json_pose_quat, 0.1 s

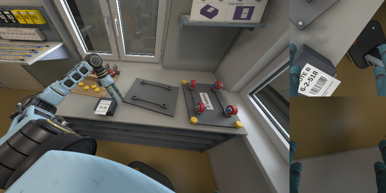R 173 -337 599, 1 0 -100, 99 16 1, 112, tips 19 -66 131, 19 66 131, -19 66 131, -19 -66 131. L 404 379 827, -2 -36 -93, -50 -80 32, 112, tips 19 66 131, 19 -66 131, -19 -66 131, -19 66 131. Base. Head 26 49. Camera 121 35 1279, 59 29 -76, 44 -90 0
{"right": {"position": [0.173, -0.337, 0.599], "rotation": [0.002, 0.649, 0.761, 0.001], "gripper": 0.112, "thumb": [0.019, -0.066, 0.131], "index": [0.019, 0.066, 0.131], "middle": [-0.019, 0.066, 0.131], "ring": [-0.019, -0.066, 0.131]}, "left": {"position": [0.404, 0.379, 0.827], "rotation": [0.178, 0.949, -0.257, 0.038], "gripper": 0.112, "thumb": [0.019, 0.066, 0.131], "index": [0.019, -0.066, 0.131], "middle": [-0.019, -0.066, 0.131], "ring": [-0.019, 0.066, 0.131]}, "base": [0.000, 0.000, 0.000], "head": [0.457, 0.859]}

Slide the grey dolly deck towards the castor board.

{"left": {"position": [0.438, 0.343, 0.799], "rotation": [0.181, 0.911, -0.368, 0.050]}}
